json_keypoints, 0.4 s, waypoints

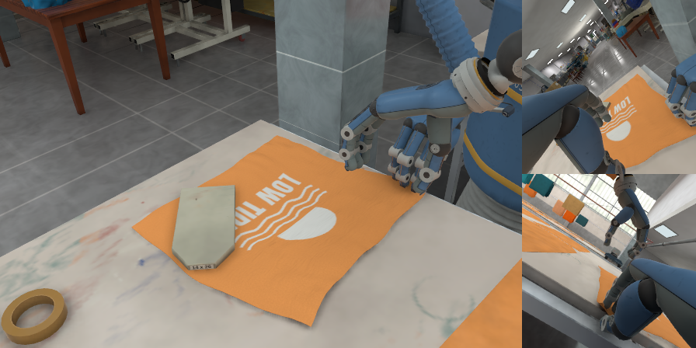R 481 154 13, 42 27 -87, 73 46 50, 19, tips 27 52 198, 37 96 200, 7 99 200, -22 89 194. L 634 303 181, 22 1 -97, -64 76 -14, 100, tips 26 -12 198, 37 -138 200, 7 -138 200, -22 -139 194. Camera 1019 1027 737, -14 -81 -58, -98 21 -6
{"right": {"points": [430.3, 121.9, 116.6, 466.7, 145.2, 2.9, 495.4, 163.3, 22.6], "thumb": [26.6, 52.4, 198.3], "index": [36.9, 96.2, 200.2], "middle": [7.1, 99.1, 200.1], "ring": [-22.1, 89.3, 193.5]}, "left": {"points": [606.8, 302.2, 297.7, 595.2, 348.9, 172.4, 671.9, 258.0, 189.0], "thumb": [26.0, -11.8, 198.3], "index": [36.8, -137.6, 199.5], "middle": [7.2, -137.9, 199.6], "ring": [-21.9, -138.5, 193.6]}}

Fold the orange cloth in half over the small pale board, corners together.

{"right": {"points": [458.5, 139.9, 133.1, 476.2, 151.1, 14.3, 497.2, 164.4, 21.4], "thumb": [26.6, 61.7, 197.4], "index": [36.9, 95.1, 200.2], "middle": [7.0, 90.1, 199.3], "ring": [-22.1, 90.8, 193.6]}, "left": {"points": [607.1, 302.1, 297.6, 594.5, 348.6, 172.2, 672.9, 258.6, 188.9], "thumb": [25.8, -11.5, 198.2], "index": [36.9, -139.4, 198.9], "middle": [7.2, -137.7, 199.5], "ring": [-21.9, -138.3, 193.6]}}
